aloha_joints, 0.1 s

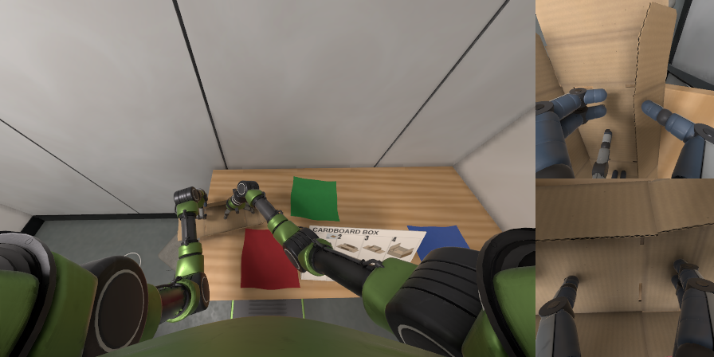R joints -36 24 58 39 -71 100, 483 149 16, 0 -1 -100, 27 -96 1, 126, tips 0 -75 146, 12 74 147, -12 73 147. L joints 16 0 94 8 -63 164, 489 327 37, -13 0 -99, 99 4 -13, 42, tips 0 30 130, 12 -29 130, -12 -30 130. Torso joints 693. Base. Camera 102 0 907, 56 0 -83, -1 -100 0
[0.276, -0.001, 1.647, 0.143, -1.093, 2.871, 0.33, 0.000, 0.030, 0.130, 0.012, -0.029, 0.130, -0.012, -0.030, 0.130, -0.624, 0.417, 1.008, 0.687, -1.233, 1.753, 1.00, 0.000, -0.075, 0.146, 0.012, 0.074, 0.147, -0.012, 0.073, 0.147, 0.693, 0.000, 0.000, 0.000]

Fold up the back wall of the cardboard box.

[0.280, 0.001, 1.640, 0.143, -1.099, 2.867, 0.31, 0.000, 0.026, 0.129, 0.012, -0.030, 0.130, -0.012, -0.030, 0.130, -0.625, 0.422, 0.961, 0.692, -1.208, 1.736, 0.92, 0.000, -0.068, 0.148, 0.012, 0.067, 0.149, -0.012, 0.067, 0.149, 0.692, 0.000, 0.000, 0.000]
